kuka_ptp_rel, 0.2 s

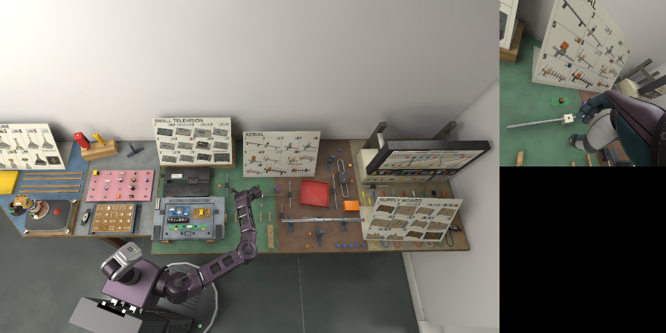R joints 69 45 -77 75 44 -64 62, 628 -289 882, -1 0 -100, 91 -41 -1, 25, tips 13 20 104, 20 58 106, 5 59 105, -8 34 55, -18 33 50. Torso joints 664. Base. Camera 54 -444 2472, 42 13 -90, 32 -95 1

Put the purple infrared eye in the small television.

PTP_REL {A1 0.10, A2 -0.78, A3 0.32, A4 -2.86, A5 -0.29, A6 -0.39, A7 0.36}
GRIP(25.3)
